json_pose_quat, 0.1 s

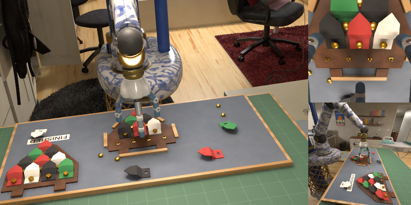R 507 -8 76, 0 0 -100, 50 87 0, 113, tips 0 -66 151, 56 34 151, -53 32 152. Base. Camera 1541 -43 707, -87 7 -49, 12 99 -8
{"arm": {"position": [0.507, -0.008, 0.076], "rotation": [0.001, -0.256, -0.967, -0.002], "gripper": 0.113, "thumb": [0.000, -0.066, 0.151], "index": [0.056, 0.034, 0.151], "middle": [-0.053, 0.032, 0.152]}, "base": [0.000, 0.000, 0.000]}

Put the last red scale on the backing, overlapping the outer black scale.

{"arm": {"gripper": 0.142, "thumb": [0.000, -0.083, 0.147], "index": [0.072, 0.042, 0.147], "middle": [-0.072, 0.042, 0.146]}}
